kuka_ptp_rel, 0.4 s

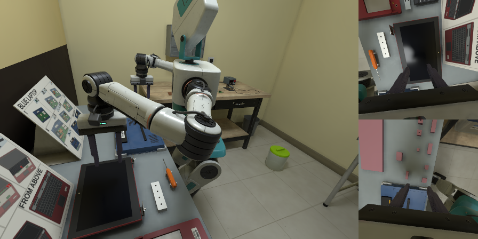R joints 93 42 -79 129 -80 98 -20, 324 -135 115, 0 1 -100, -95 -31 -1, 60. L joints 98 86 -85 117 -83 102 -40, 352 411 118, 0 0 -100, 95 31 0, 60. Torso joints 282. Base. Camera 165 865 512, -8 -89 -45, -100 4 9

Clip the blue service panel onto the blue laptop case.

R: PTP_REL {A1 0.40, A2 16.47, A3 4.57, A4 -0.33, A5 3.19, A6 4.73, A7 -15.93}
